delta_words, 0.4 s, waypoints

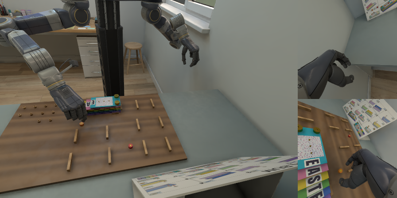R -241 450 432, 0 100 1, 84 0 -54, 30, tips 15 11 124, 15 70 125, 6 43 74, -10 40 66, -22 39 59. L 258 367 824, 8 99 -8, -73 11 67, 30, tips 15 -24 125, 24 -69 125, 6 -69 126, -10 -40 66, -21 -39 60. Base. Camera 1311, 5 62 79, 100 -8 0

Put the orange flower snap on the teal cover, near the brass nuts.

R down 8 near 1 tipnear 1 close 14t500512500i500496500m500500500r500500500l500500500 L away 1 close 1t500500500i500500500m500500500r500500500l500500500 B500500500
